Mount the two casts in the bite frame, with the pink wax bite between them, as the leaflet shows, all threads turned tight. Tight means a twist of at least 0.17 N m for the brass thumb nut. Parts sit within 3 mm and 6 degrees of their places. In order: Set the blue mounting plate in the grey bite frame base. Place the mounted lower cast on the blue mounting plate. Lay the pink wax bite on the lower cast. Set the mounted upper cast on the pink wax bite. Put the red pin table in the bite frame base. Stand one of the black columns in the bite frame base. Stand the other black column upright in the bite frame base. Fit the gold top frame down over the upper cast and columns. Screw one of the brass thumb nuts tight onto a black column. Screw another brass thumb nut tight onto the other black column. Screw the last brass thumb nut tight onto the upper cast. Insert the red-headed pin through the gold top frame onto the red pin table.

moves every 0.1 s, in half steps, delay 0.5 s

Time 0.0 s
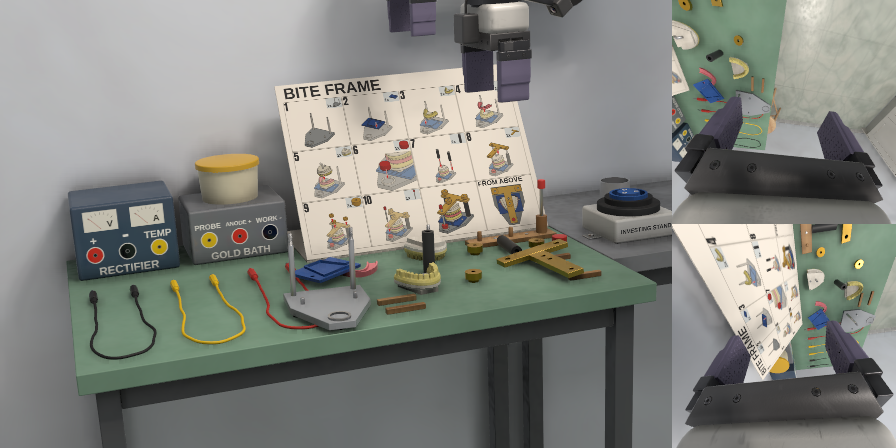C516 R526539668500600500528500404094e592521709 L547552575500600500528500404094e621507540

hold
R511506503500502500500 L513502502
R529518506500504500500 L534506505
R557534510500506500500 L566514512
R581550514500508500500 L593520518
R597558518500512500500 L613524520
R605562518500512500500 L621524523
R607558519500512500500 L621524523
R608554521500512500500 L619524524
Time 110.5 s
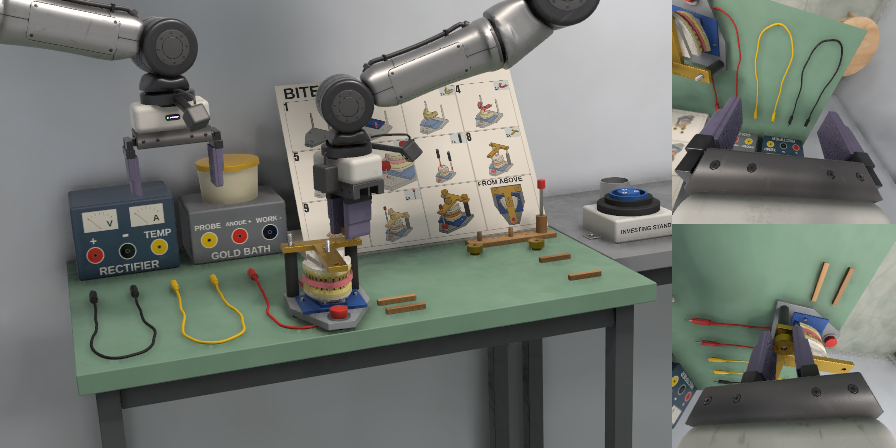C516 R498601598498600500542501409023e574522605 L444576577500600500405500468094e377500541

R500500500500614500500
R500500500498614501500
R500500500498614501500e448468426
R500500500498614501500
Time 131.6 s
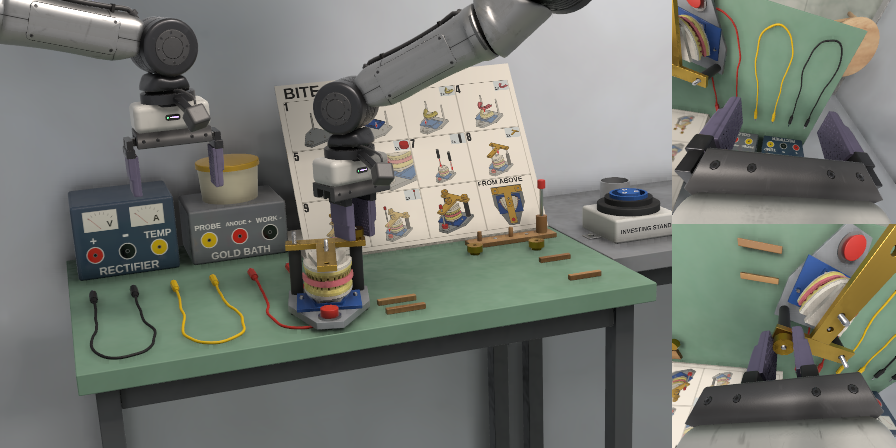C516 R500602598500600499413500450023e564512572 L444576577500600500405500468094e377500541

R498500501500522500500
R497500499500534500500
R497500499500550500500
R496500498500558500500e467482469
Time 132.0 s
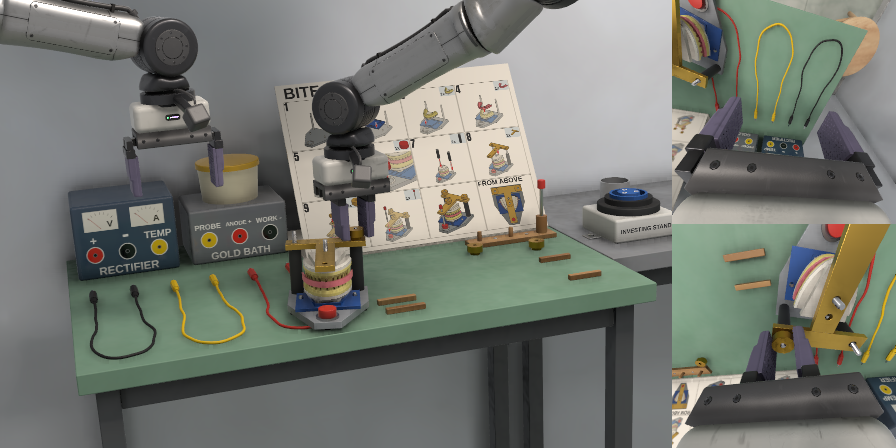C516 R500602598500600500405500470024e561511569 L444576577500600500405500468094e377500541

R496500498501558502500
R497500499501556502500
R495500499501558502500
R497500499500496500500
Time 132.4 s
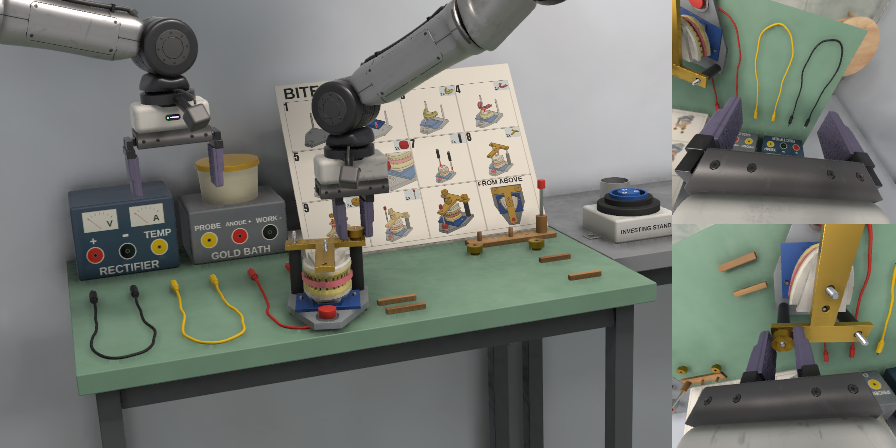C516 R500602599500600500400500491024e556508564 L444576577500600500405500468094e377500541

hold
hold
hold
hold
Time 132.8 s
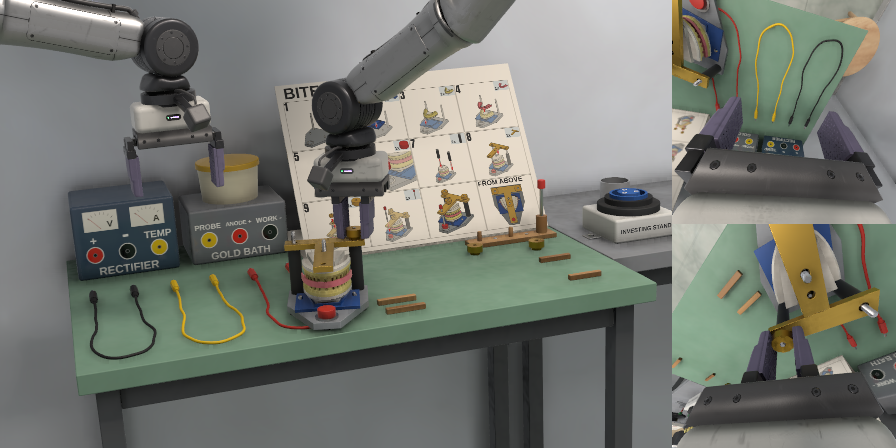C516 R500602599500600500405500532024e549504558 L444576577500600500405500468094e377500541

R498500501500540500500
R498500501500574500500e456480473
R498500501501560502500
R498500501
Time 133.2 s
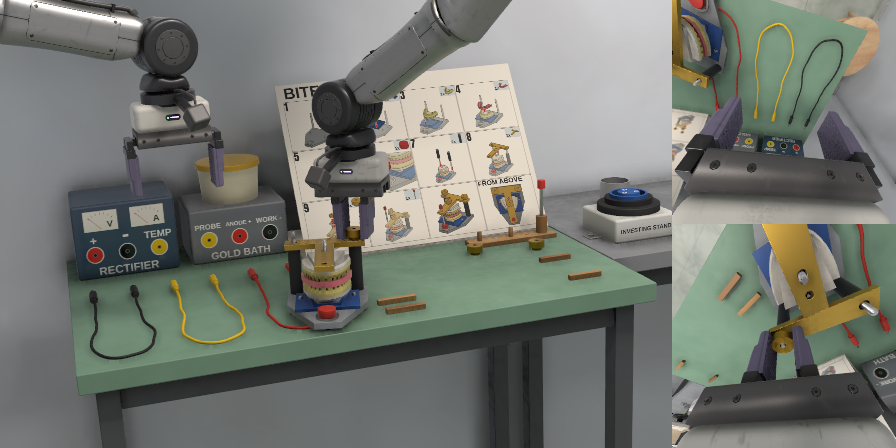C516 R500602598500600500403500525023e551505559 L444576577500600500405500468094e377500541

R497500502500506500500
hold
R497500502
R498500501500500500500
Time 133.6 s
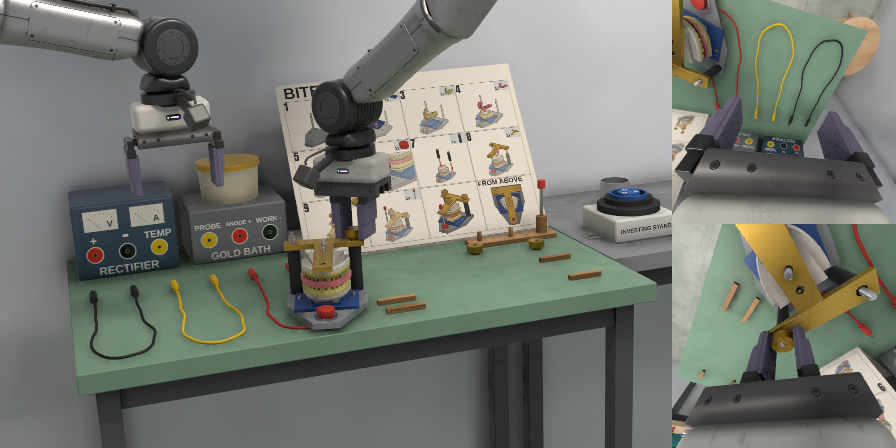C516 R500602598501600500416501554025e546503556 L444576577500600500405500468094e377500541

hold
hold
hold
hold
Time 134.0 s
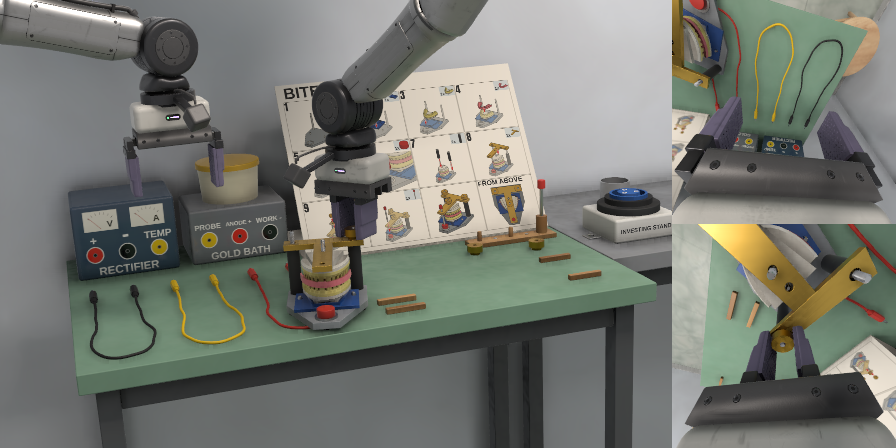C516 R500602598501600500419501558024e545502556 L444576577500600500405500468094e377500541

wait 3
R498500501500500500510 L503502501501500497460
R498500501500500500509 L513514499507498489460
L524528497514494477460
L535538495518492468500
L540540497521492462460
R502500499 L544542495522492459460
R501500497 L544542495519492458460
R499498494 L544540495519492458460
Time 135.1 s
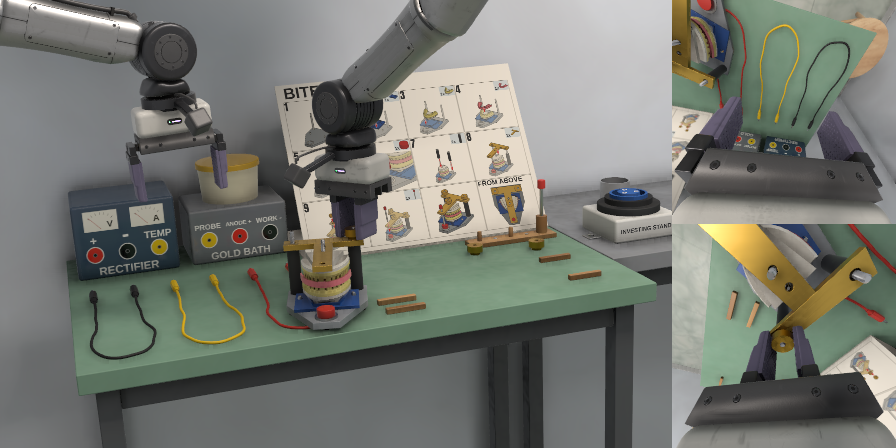C516 R500602598501600500419501558027e545502556 L447579577508600505406510467093e377499540

R495498491501500502500 L542538496519492458460
R495498491 L540538492519492458460
R498500497501496502500 L541538494517492459461
R500500500500472500500 L542538496517494459500
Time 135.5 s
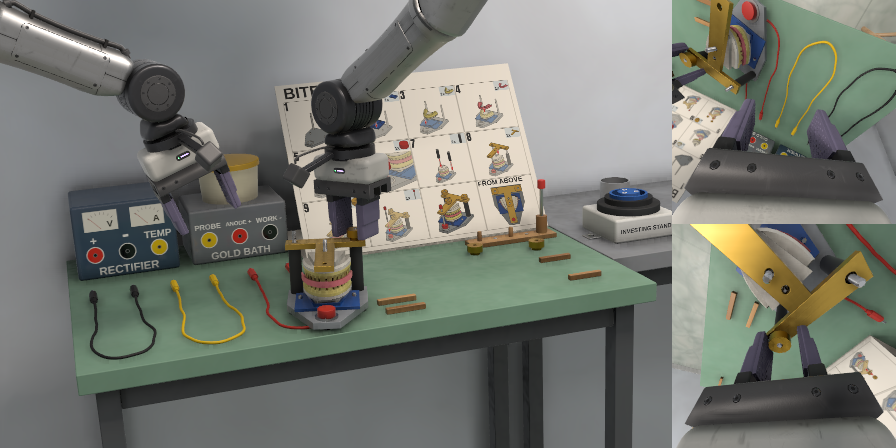C516 R500602598501600500419501558033e545502556 L455589576535591521416541465057e379499537

R501500502500444500500 L540538497517494459500
R501500502500432500500 L539536500515496463500
R502500499500430500500 L537532503510496470500
R500500500500428500500e553528545 L532532511506498482500
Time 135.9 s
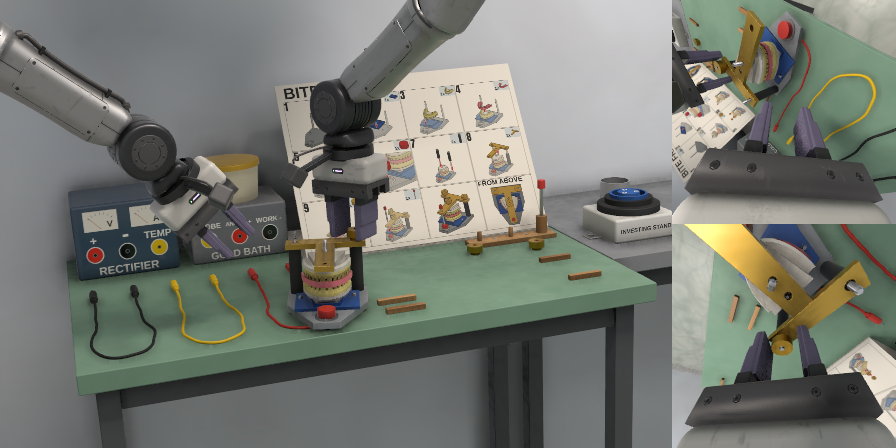C516 R499601597500600500418500557033e545502555 L464597574559573535434568468021e388503533

R501500502500428500500 L532532514
R501500502500430500500 L531532516
R500500500498436501500 L528530516
R500502500498460501500 L519530512
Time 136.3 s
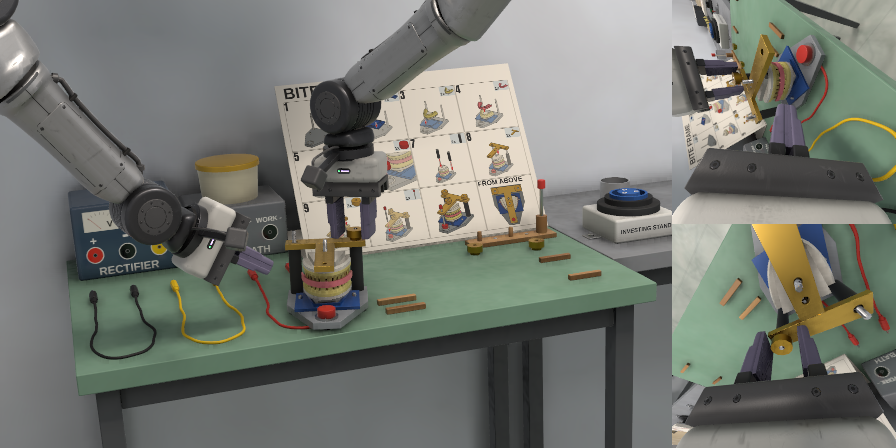C516 R499601597500600500401500516033e554506561 L472605574574551544456586474000e401511535

R500500500500486500500 L512528509
R499500498500498500500 L505522504
L501514502
L500508500
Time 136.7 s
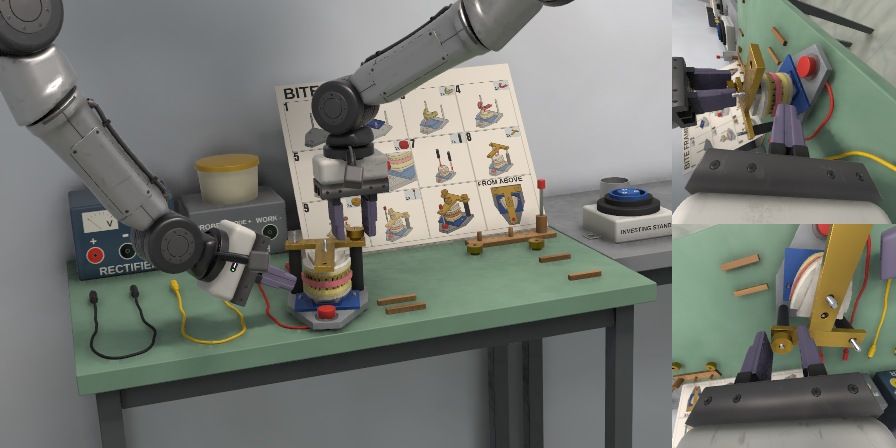C516 R500601597500600500406500465033e563511570 L479612577575549544459587475000e410517541

hold
hold
hold
L500502500
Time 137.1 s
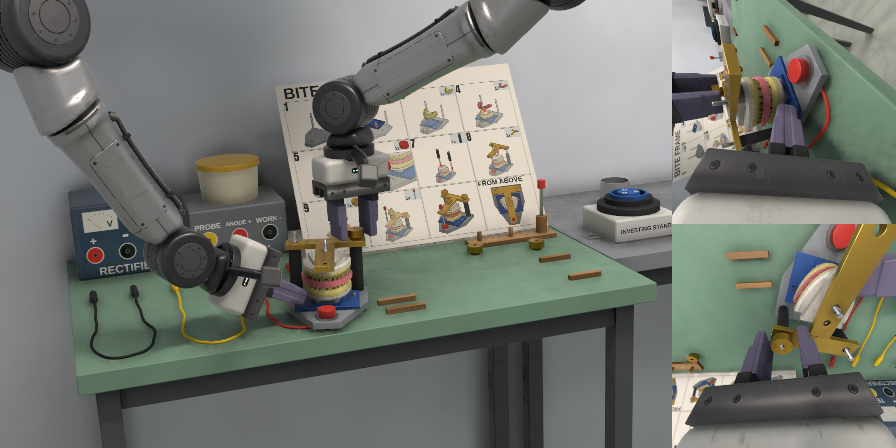C516 R500601597500600500409500459033e564512572 L481616579575549544459587475000e414520545

L503506501
L504508502
L502508503
L501506502
L501506502
hold
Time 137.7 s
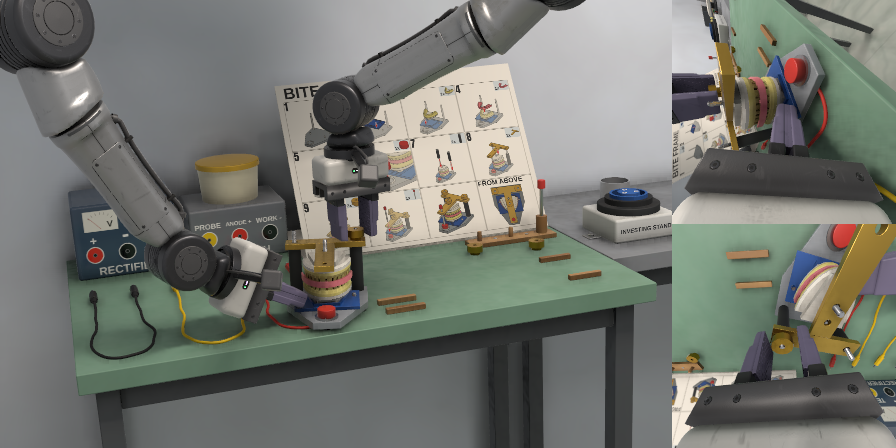C516 R500601597500600500409500459033e564512572 L481617578575549544458587474000e415520545

hold
hold
hold
hold
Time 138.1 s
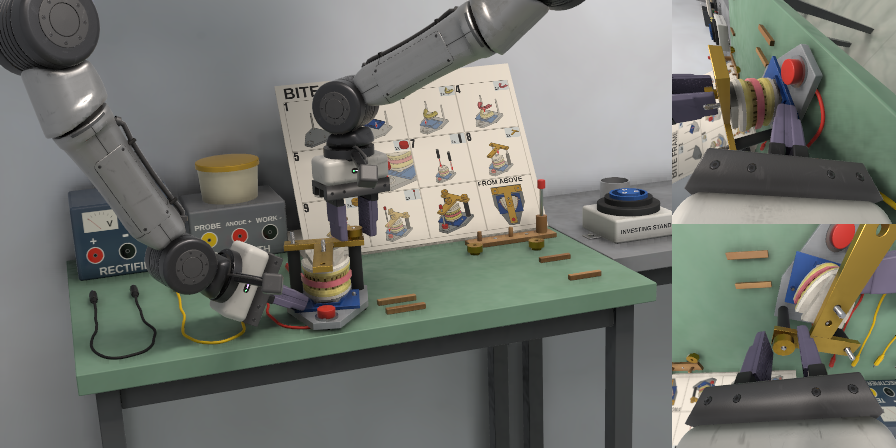C516 R500601597500600500409500459033e564512572 L481618579576548544459588475000e416520546

R500500500500500500482
hold
hold
hold
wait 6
